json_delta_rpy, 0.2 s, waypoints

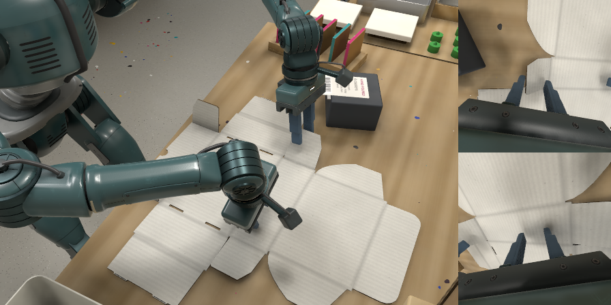R 583 -50 23, -1 37 -93, 0 -93 -37, 35. L 579 157 52, 20 -11 -97, -15 -98 8, 36. Base. Camera 777 -485 660, -35 61 -71, 87 50 0

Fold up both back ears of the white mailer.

{"right": {"position": {"x": -0.5, "y": 0.7, "z": -8.1}, "rotation": {"roll": 0.3, "pitch": 0.3, "yaw": 0.0}, "grip": 0.33}, "left": {"position": {"x": 2.5, "y": -10.9, "z": 9.9}, "rotation": {"roll": -2.2, "pitch": -1.1, "yaw": 7.5}, "grip": 0.32}, "base": {"forward": 0.0, "left": 0.1, "turn_left": 0.0}}
